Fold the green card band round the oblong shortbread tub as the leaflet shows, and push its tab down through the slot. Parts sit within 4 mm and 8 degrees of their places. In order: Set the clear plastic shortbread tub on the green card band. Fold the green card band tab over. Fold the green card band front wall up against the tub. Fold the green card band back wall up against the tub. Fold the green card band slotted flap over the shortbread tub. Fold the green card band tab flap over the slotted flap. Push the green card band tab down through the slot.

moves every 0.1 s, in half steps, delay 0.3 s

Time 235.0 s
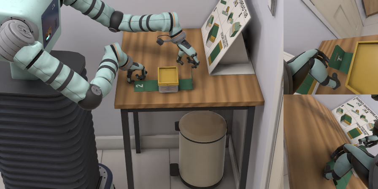C535 R481768652502600501587498549014t513521591i514558592m505537562e443725568 L534752651497600502414497551024t513487591i513437591m505463563e459724706

Rt500502500 L545492506492526501500
L536496509489532502500
Rt500501500 L526500509489530502500
Ri499503501 L514500505492518501500
L503498502
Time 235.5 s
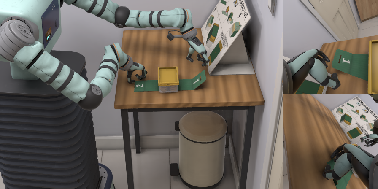C535 R481768652502600501587498549013t513521590i514558591m505537562e443725568 L545750652495600498422498563025t513487591i513435592m505463563e466717703

hold
Rt501500500
hold
hold
Ri499503502 L498498499500502500500
hold
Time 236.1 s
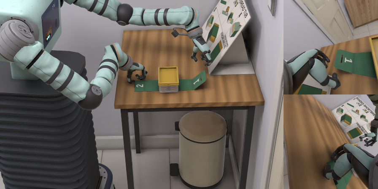C535 R481768652502600501587498549013t514522590i514558591m505537562e443725568 L548750653494600494430500571025t513487591i513435592m505463563e469713701

Rt501499501 L499498502
hold
hold
hold
Rt501499501i499503503 L500518500499508502500t499505501i499494502
L502538501498518503500t499510507i499489508
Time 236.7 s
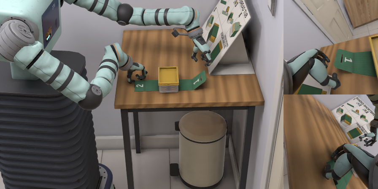C535 R482768652502600501587498549013t514521590i514558591m505537562e443725568 L548750653494600494431500572025t513487591i513435592m505463563e469713701

L496540502498522503500t500513512i500485513
Rt500499501 L488534503498522503500t500512511i500492510
Ri499503502 L475522504498518503500t501508506i501498505
L466508502498516503500i500498501
L463500503498512503500t500501501
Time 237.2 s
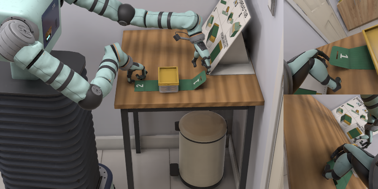C535 R482768652502600501587498549014t515521591i514558592m505537562e443725568 L548757654491599493439500579041t513496598i512422601m505463563e470712698

L463496503498510503500
L466480502
Rt500498500 L467466501
L466462499
L467464501
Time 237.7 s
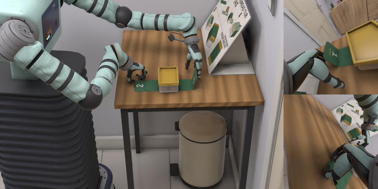C535 R482768652502600501587498549014t514521591i514558592m505537562e443725568 L540760655487599492451500587052t513504605i512416605m505463563e467716701

L466468499
L463472500
Rt499500500 L461478499500502503500
Ri499504501 L461482499i501501501
L460488500
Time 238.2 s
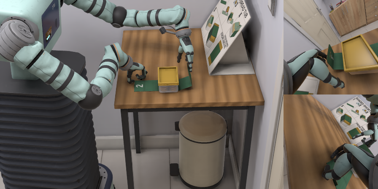C535 R482768652502600501587498549015t515520591i514558592m505537562e443725568 L530751655487599492451501587052t513504605i512416605m505463563e462720709

L463492500
Rt500500501 L468498499i501502500
Ri499503502 L477500498
Rt500501501 L486502499
L489506502
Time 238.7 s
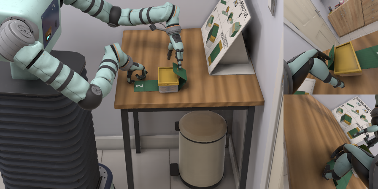C535 R482768652502600501587498549015t514520590i514559591m505537562e443725568 L521748655487599493451500587052t513504605i513416606m505463563e457722716

L493504500500500500500
hold
Ri499502502 Li499501500
hold
L497498500
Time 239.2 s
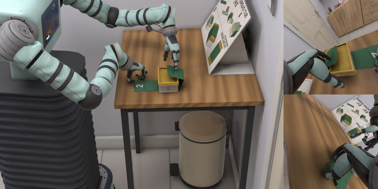C535 R481768652502600501587498549014t514521591i514559592m505537562e443725568 L517749655487599492451500587051t513504605i513417605m505463563e454724718

Rt500501500 L490498500
L486498499500498500500
L483500500
L483504500
L483506500
Ri499502501 L486508499
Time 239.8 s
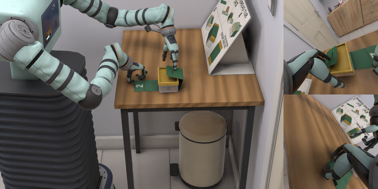C535 R481768652502600501587498549014t514520591i514559592m505537562e443725568 L515749655487599492451500587051t513504605i512417605m505463563e453725718

L490506500
Li501500501
hold
Ri499501501
Li500501500
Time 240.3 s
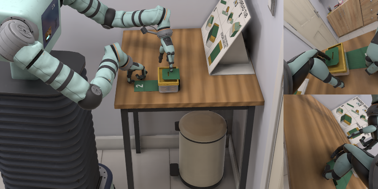C535 R481768652502600501587498549014t514520591i514559592m505537562e443725568 L512751656487599492451500587051t513504605i512417605m505463563e450726720

Rt499501499
L501498498
Rt500501499 L504498498
R500502497t500501500i499501502 L504498498
R502502497500498500500 L503498500
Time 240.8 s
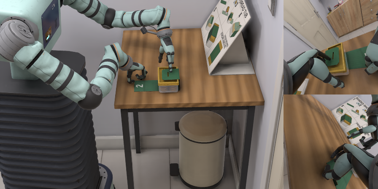C535 R481768652502600501587498549014t514520591i514559592m505537562e443725568 L512751656486599492451500587051t513504605i513418606m505463563e450726720

R502498497
R502492497 Li499499500
R502488497
R500484497i500501500
R500478497i500499498
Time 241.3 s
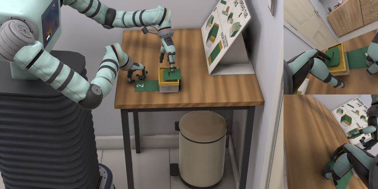C535 R482768652502600501587498550013t514521590i514557592m505537562e443725567 L513751656486599492451500587051t513504605i513417606m505463563e451726720

R501476498 Li500501499
R501480498
R500486500t500499500
R490494500
R483500500 Li501500500
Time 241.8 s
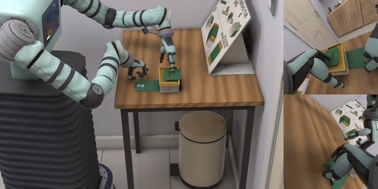C535 R483765652502600501587498549014t514521590i514559592m505537562e444724567 L513751656486599492451500587051t513504605i512416605m505463563e451726720

R486500499
hold
Li500501501
hold
hold
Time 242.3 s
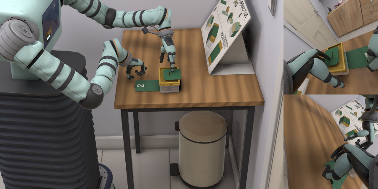C535 R481763652502600501587498549014t514521590i514558591m505537562e444724567 L513751656486599492451500587051t513504605i513417604m505463563e451726720

hold
hold
R500512497
R502528497
R502524497
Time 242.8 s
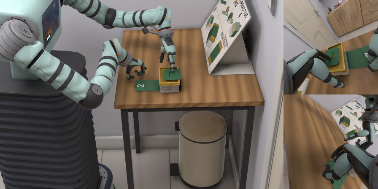C535 R481763652502600501587498549014t514521590i514558591m505537562e444725567 L513751656486599492451500587051t513504605i513417605m505463563e451726720

R502514497e503496500
R506504499
R508500499
R508500499 Li499500500
R508498499t500500501i500501501
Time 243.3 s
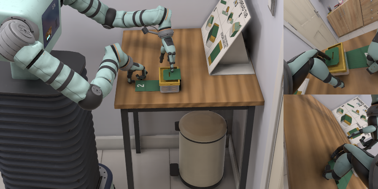C535 R482768652502600501587498549014t514520590i514558591m505537562e443725567 L513751656486599492451500587051t513504605i513417605m505463563e451726720

R507494498
R504490498
hold
Rt500501500 Li501500500
hold
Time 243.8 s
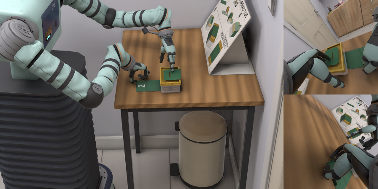C535 R484768652501600501587498549015t514520591i514558592m505537562e444724567 L513751656486599492451500587051t513504605i512417605m505463563e451726719

hold
hold
R497500498 L501496498
R497502498t499501499 L504496498
L505498496
R501494498 L504498498
